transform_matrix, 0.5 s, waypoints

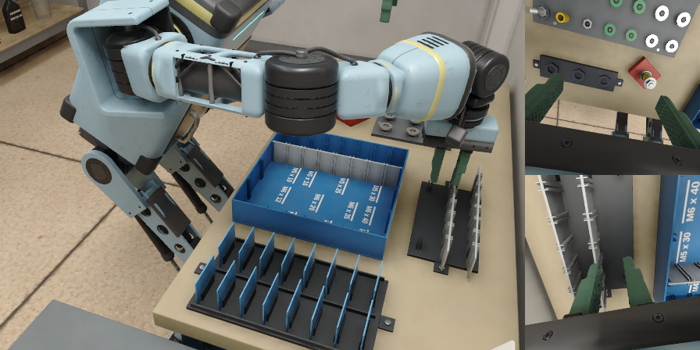R 605 -141 90, 0 0 -100, -99 -13 0, 26. L 419 260 245, -1 0 -100, 0 -100 0, 110. Base. Camera 542 -930 631, -27 75 -60, 94 34 0
right matrix: 0.133 -0.991 -0.005 0.605 -0.991 -0.133 -0.003 -0.141 0.002 0.005 -1.000 0.090; gripper: 0.026
left matrix: 1.000 0.002 -0.006 0.419 0.002 -1.000 0.003 0.260 -0.006 -0.003 -1.000 0.245; gripper: 0.110
base: 0.000 0.000 0.000

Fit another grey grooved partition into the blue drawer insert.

right matrix: -0.006 -1.000 -0.008 0.627 -1.000 0.007 -0.008 -0.145 0.008 0.008 -1.000 0.080
